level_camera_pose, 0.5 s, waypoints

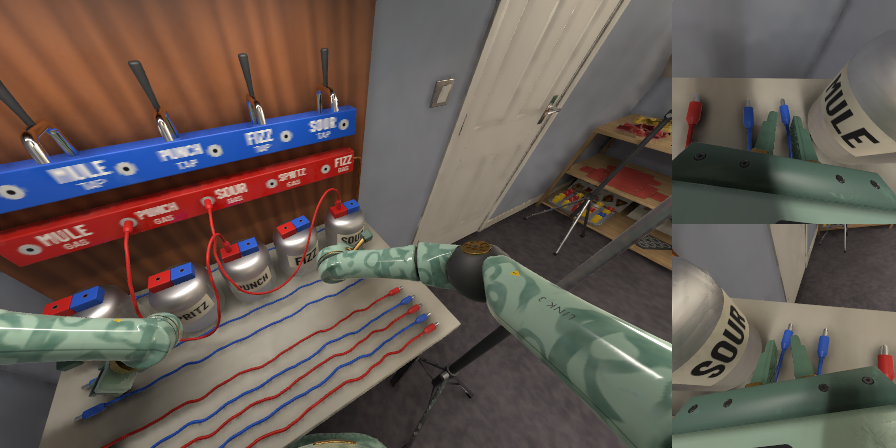R 96 562 446, 48 61 63, 79 1 -61, 20. L -498 564 122, -78 61 -14, -19 -1 98, 20. Base. Camera 613, 0 69 72, 100 0 0
R524640361548561563579501439020 L375641280422561486481499598020 B500500500

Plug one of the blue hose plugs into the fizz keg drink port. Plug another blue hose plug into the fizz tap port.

R526644365550560562577501437024 L370645281422561487483499599023
